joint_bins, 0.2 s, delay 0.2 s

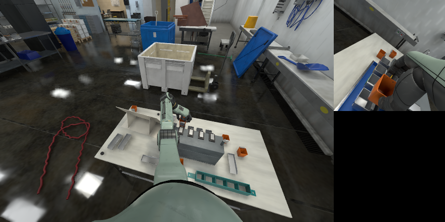R joints -16 49 46 -42 -104 99, 749 46 266, 1 -9 -100, 0 -100 9, 50, tips 20 20 149, 31 89 150, 8 89 150, -13 52 67. Torso joints 772. Base. Head 15 45. Camera 109 21 995, 68 18 -71, 26 -97 0

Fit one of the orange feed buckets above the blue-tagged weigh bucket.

128 130 124 128 128 130 77 128 128 128 128 128 128 128 128 128 128 128 128 128 128 128 128 128 128
